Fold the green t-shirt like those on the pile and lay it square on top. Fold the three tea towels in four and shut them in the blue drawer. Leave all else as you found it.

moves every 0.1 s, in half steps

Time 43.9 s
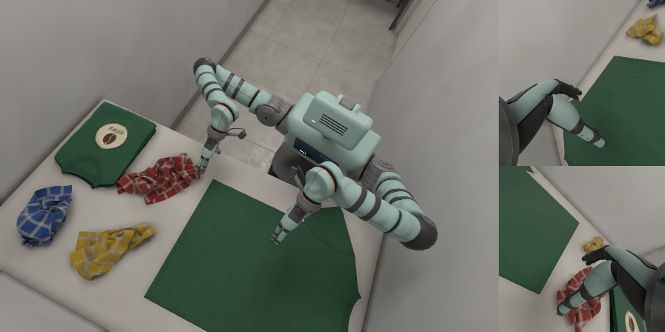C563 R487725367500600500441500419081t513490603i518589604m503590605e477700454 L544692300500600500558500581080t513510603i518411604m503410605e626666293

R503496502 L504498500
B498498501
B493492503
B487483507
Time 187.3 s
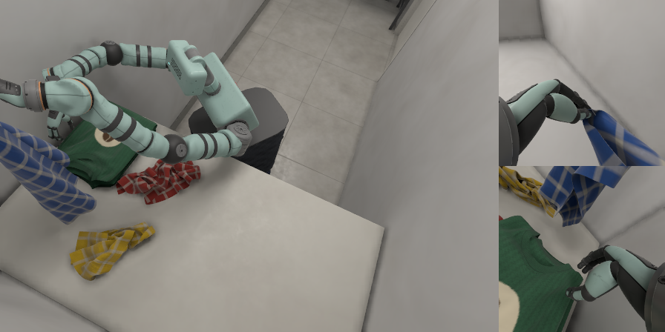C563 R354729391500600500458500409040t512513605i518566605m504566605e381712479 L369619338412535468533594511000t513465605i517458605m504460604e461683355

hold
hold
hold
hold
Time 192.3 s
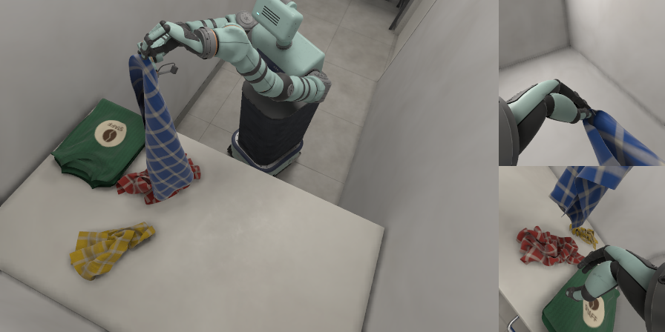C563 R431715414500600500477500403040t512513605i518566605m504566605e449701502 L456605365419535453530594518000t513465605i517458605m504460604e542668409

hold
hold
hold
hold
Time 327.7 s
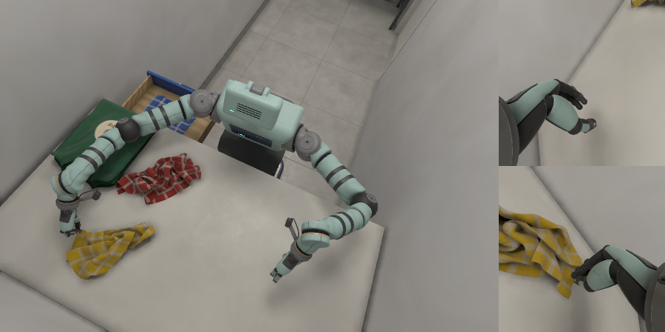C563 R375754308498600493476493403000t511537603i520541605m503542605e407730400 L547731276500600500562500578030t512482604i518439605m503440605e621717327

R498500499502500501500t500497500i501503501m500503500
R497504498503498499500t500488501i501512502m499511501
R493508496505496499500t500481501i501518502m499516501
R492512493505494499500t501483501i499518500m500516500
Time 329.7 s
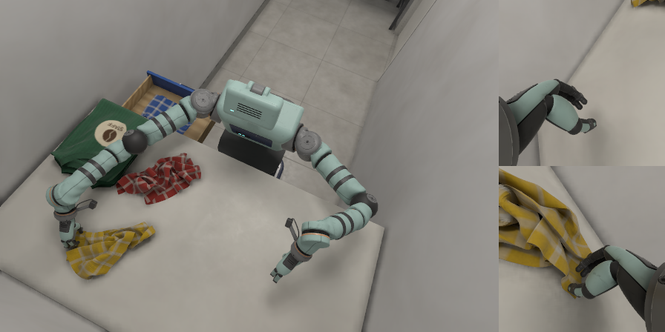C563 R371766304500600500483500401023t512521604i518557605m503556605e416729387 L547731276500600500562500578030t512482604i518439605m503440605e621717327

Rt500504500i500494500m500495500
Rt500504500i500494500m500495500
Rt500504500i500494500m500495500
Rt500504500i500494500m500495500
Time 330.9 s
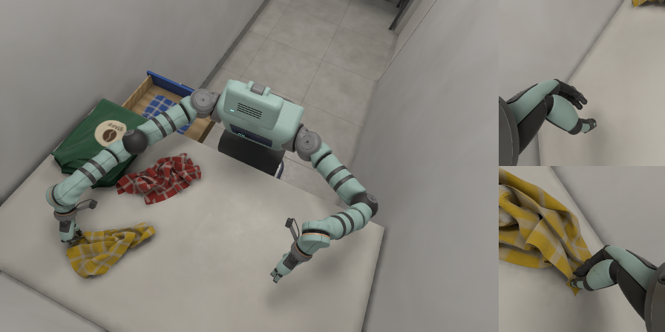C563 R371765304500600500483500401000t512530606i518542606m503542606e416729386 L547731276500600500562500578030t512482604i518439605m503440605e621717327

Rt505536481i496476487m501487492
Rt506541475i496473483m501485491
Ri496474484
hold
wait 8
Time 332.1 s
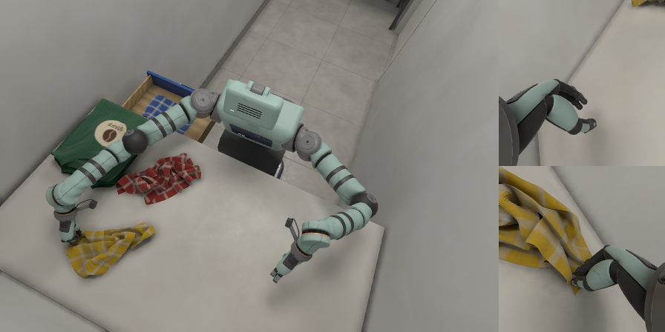C563 R371766304500600500483500401000t513532605i518541605m504541605e416729386 L547731276500600500562500578030t512482604i518439605m503440605e621717327

R505492507
R507478508
R510460510t506539476
R514446515
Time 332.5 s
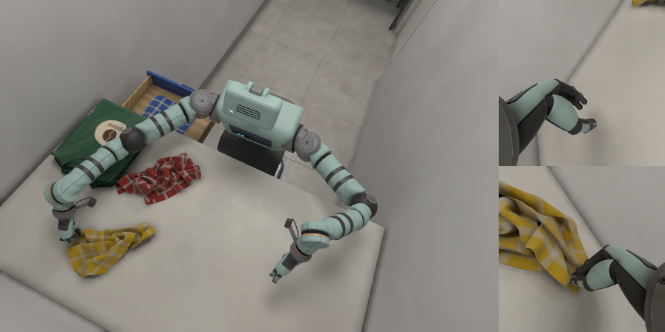C563 R372760305500600501483501401000t513532605i518541605m504541605e414729389 L547731276500600500562500578030t512482604i518439605m503440605e621717327

R514444515
R515446513
R515448511
R513450510
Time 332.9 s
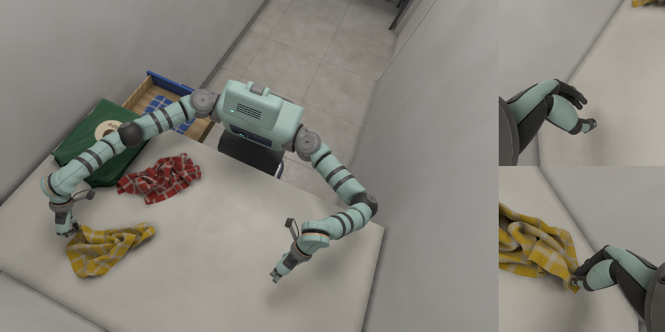C563 R375749307500600500483500401000t513532605i518541605m504541605e412725392 L547731276500600500562500578030t512482604i518439605m503440605e621717327

R511460509
R509472508
R506486506
R502494504
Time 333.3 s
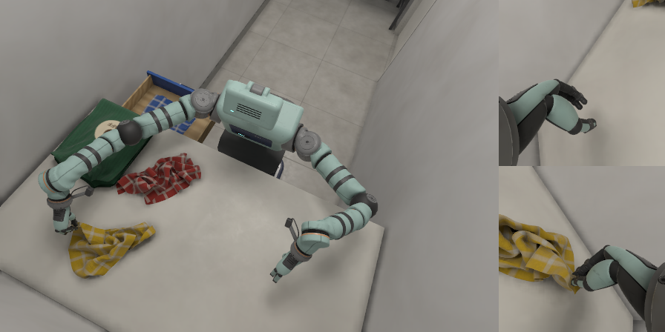C563 R376744308500600500483500401000t513532605i518541605m504541605e411723392 L547731276500600500562500578030t512482604i518439605m503440605e621717327

hold
hold
hold
hold
R505478503496500502500 L501496503500504500500
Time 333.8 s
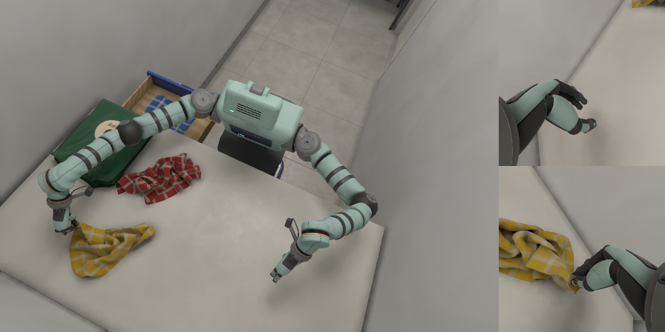C563 R376744308500600500483500401000t513532605i518541605m504541605e412722392 L547731276500600500562500578030t512482604i518439605m503440605e621717327

R510454503495498504500 L498496503499506502500
R514434504492498507500 L498498503497508501500
R519424504491500508500 L500498504497512501500
R520420505491500508500e502466501 L497498505498512503500
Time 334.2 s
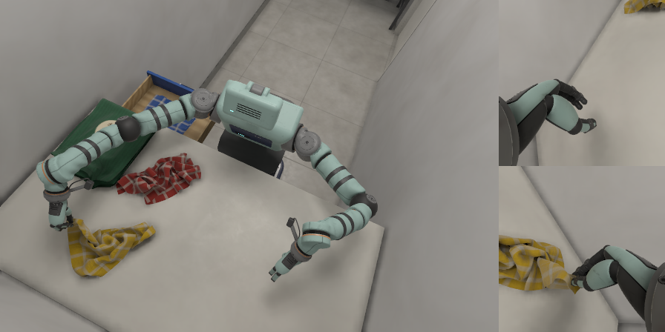C563 R379729308494600494484493402000t513532605i518541605m504541605e411718394 L546731277499600498568502573030t512482604i518439605m503440605e621718327

R521420503491498508500 L498498503498512503500
R524420502491498508500 L497496505499512502500
R527420502488498509500 L497496505499512502500
R529422503488500509500 L497498505496512502500
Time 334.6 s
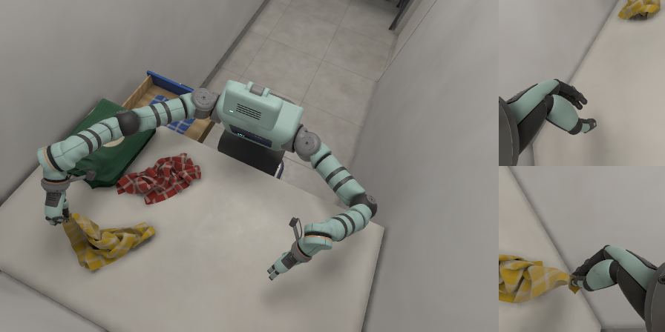C563 R384712307487598486486484402000t513532605i518541605m504540605e412711395 L545731277497600497575504566030t512482604i518439605m503440605e622719327

R530422504490500510500 L496498507496514502500
R532422505490498510500 L496496507499514502500
R535424504488496509500 L494496506499512502500
R536428502487492511500 L494496506498512503500
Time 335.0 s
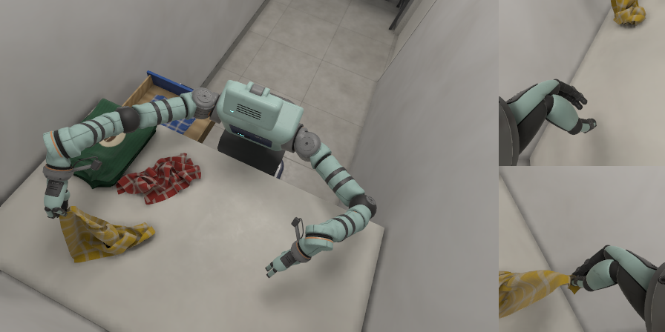C563 R390695307480595477490475404000t513532605i518541605m504540605e413705395 L544731278495600496581506559030t512482604i518439605m503440605e622720327

R537430503487486515500 L496498507498514503500
R542432503487480518500 L495498509498514503500
R544434504486478520500 L493496508498512503500
R548436505485476519500 L493496508498512503500
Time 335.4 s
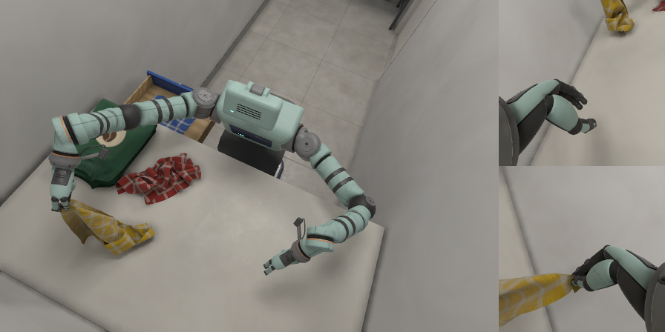C563 R399681307471589464508465407000t513532605i518541605m504540605e415701395 L542731279492600495586509550030t512482604i518439605m503440605e622722327

R551436504485476519500 L493496508498514503500
R554438503486476520500 L493496508498514503500
R555440504486476520500 L493496508500512504500
R557440505485476519500 L494496510500512504500
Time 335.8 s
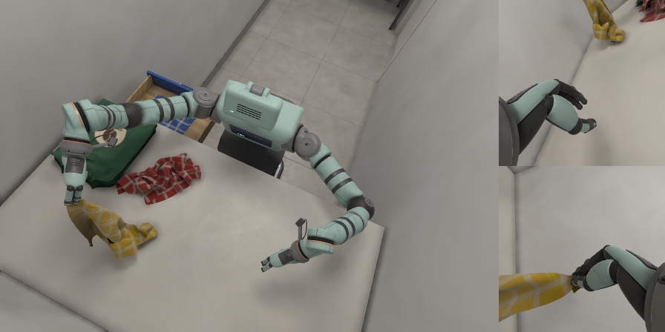C563 R411667306466580450531459414000t513532605i518540605m504540605e417698394 L541730281489599496590512541030t512482604i518439605m503440605e621723327

R557442505485478519500 L492496509498512503500
R560446504486478520500 L492496509498512503500
R560448504487476518500e517482494 L492496509498514503500
R561450505486476517500e516486493 L493496508498514503500
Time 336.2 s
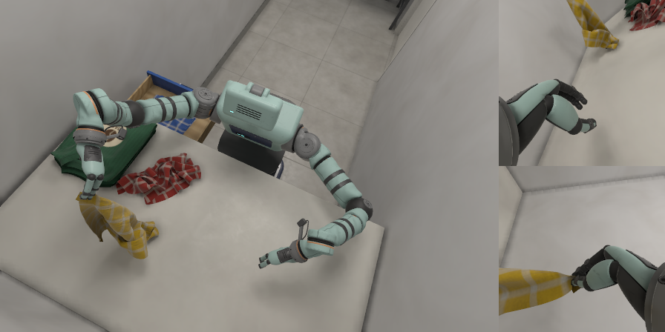C563 R424655306466568436551456426000t512532605i518540605m504540605e420694392 L539730282486599495594515531030t512482604i518439605m503440605e621725326

R560452504485476519500 L492494509498512503500
R560452504488476521500 L492494509498512503500
R561456505491476523500 L495498509500514504500
R561456505491476523500 L495498509500514504500
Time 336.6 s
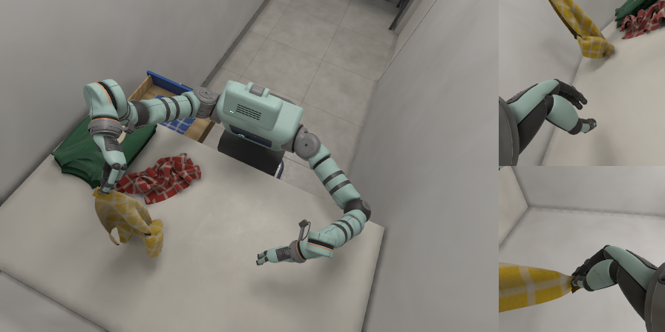C563 R438645306468557425570461441000t512532605i518540605m504540605e426690390 L537730284482598496596518522030t512482604i518439605m503440605e620727325

R564458505493478524500 L493496508500512504500
R566460506493478524500 L493494508500512504500
R566462506493478524500 L494496510500514504500
R566462506493478524500 L492496509500514504500
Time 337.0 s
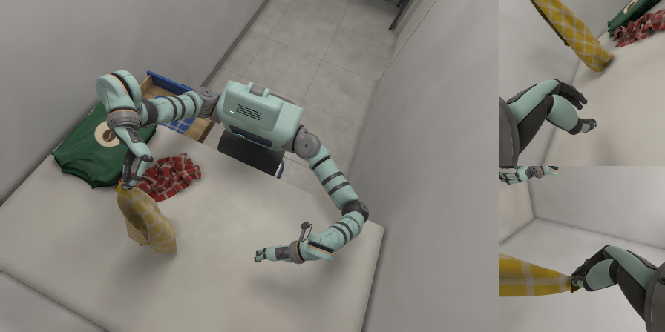C563 R452637306472548417585473455000t513532605i518540605m504540605e434683387 L536730285479598498597521512030t512482604i518439605m503440605e618728324

R568464507495478525500 L493496508500514504500
R570466506495478525500 L493496508499512506500
R572466507493476524500 L492496509499512506500
R572468507493476524500 L494496510500514504500
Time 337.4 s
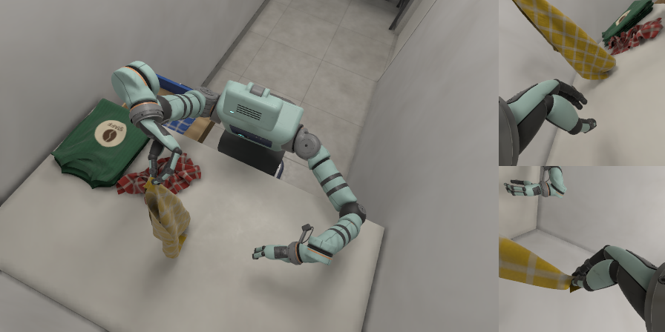C563 R468629306479539411595489472000t513532605i518540605m504540605e446676385 L534730286474597500597526502030t512482604i518439605m503440605e616730324

R569472508493480524500 L495496509501514503500
R554480506494484518500 L494496506499510502500
R534486506496490511500 L494496506499506502500
R513492505499494506500
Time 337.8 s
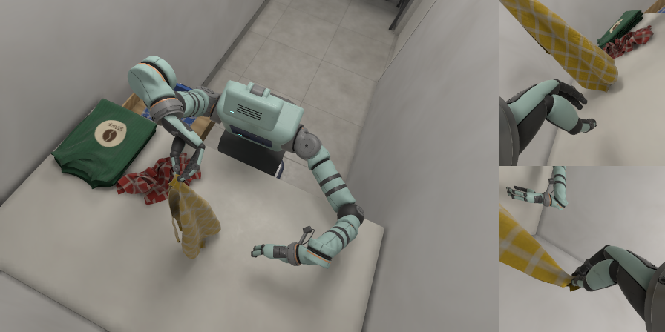C563 R479625306484534407599500483000t513532605i518540605m504540605e457670386 L533729287473596502596527495030t512482604i518439605m503440605e615731323

L498496503
R499498506
hold
hold
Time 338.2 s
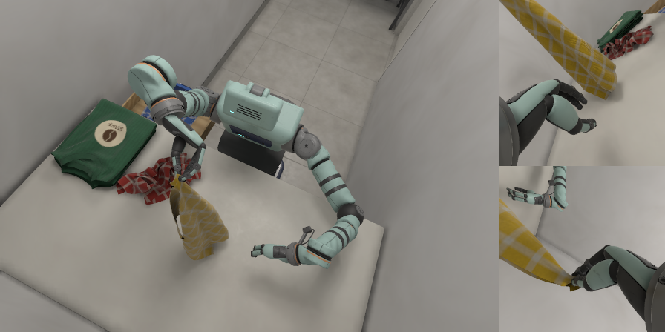C563 R479625306484535407599500483000t513532605i518540605m504540605e458669386 L533729287473596502596527495030t512482604i518439605m503440605e615731323

hold
hold
R497498505
R494498506
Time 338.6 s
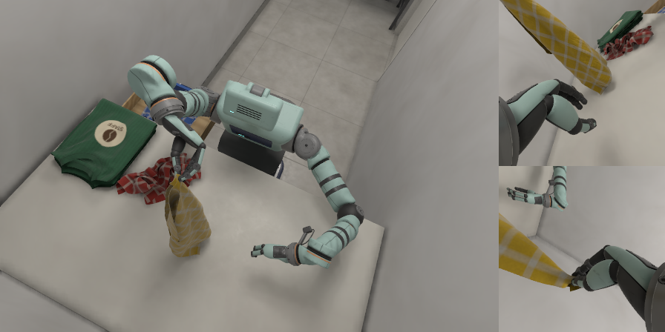C563 R479625306484535407599500483000t513532605i518540605m504540605e458669386 L533729287473596502596527496030t512482604i518439605m503440605e615731323

hold
hold
hold
hold
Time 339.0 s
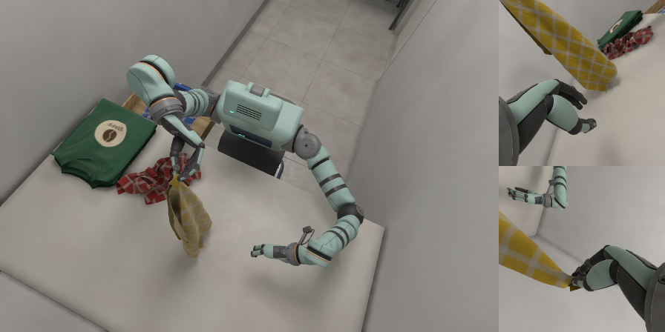C563 R479625306484535407599500483000t513532605i518540605m504540605e458669386 L533729287473596502596527496030t512482604i518439605m503440605e615731323

R499496506 L500494504
R502482513e505490499 L500480507497500501500e498484503
R504462516497500501500e512472503 L500460507e497462510
R504446516e525454510 L502446508e491452511
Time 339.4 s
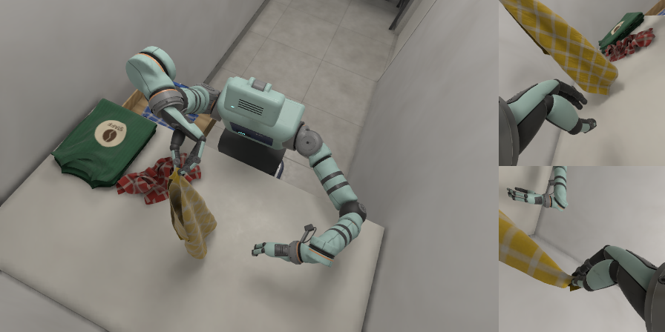C563 R479620308484533407599501483000t513532605i518540605m504540605e460666387 L533723288472596501596528495030t512482604i518439605m503440605e615727324

R499450509e530446513 L500450507e485454510
R496460500e522452510 L499460502e485456510
R493480492e508470498 L497476498e485466510
R494498487503500499500e505490491 L494494494503500499500e487486502
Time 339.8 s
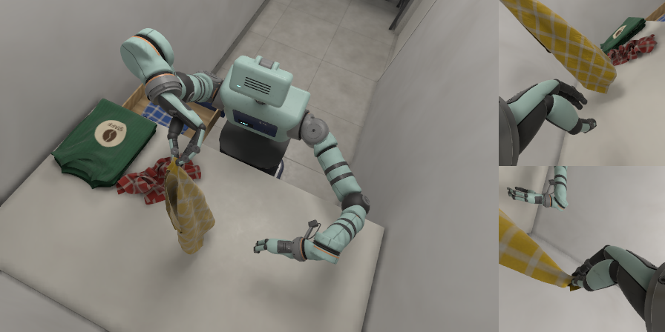C563 R479612308484534407599501483000t513532605i518540605m504540605e464655390 L534716288473596501596528495030t512482604i518439605m503440605e613717327

R493506492e506500494 L496504495
Re503502499
hold
hold
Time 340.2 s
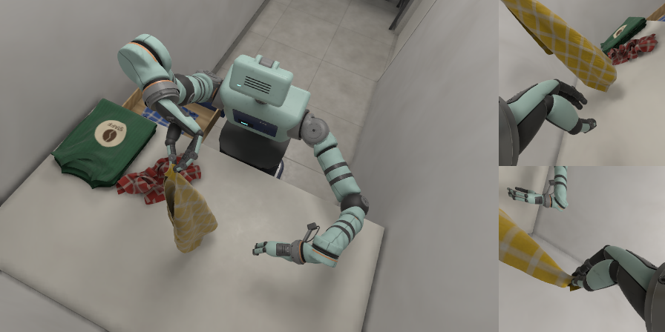C563 R479613306484535408599500483000t513532605i518540605m504540605e465655389 L533717287473596502596527496030t512482604i518439605m503440605e613717327

hold
hold
hold
hold
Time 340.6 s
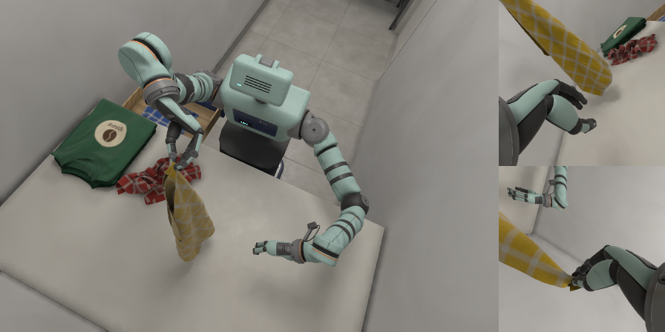C563 R479613306484534407599500483000t513532605i518540605m504540605e465655389 L533717287473596502596527495030t512482604i518439605m503440605e613717327

hold
hold
hold
hold
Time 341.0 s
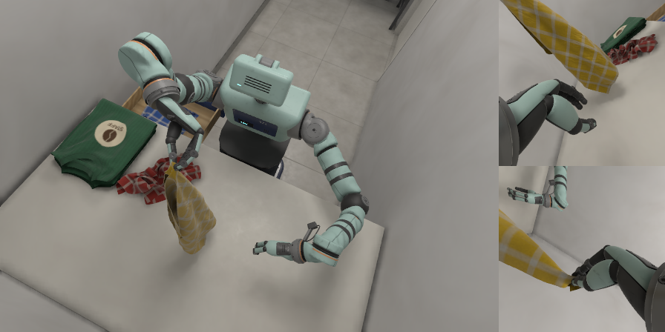C563 R479613306484534407599501483000t513532605i518540605m504540605e465655389 L533717287473596502596527495030t512482604i518439605m503440605e613717327

hold
hold
hold
hold
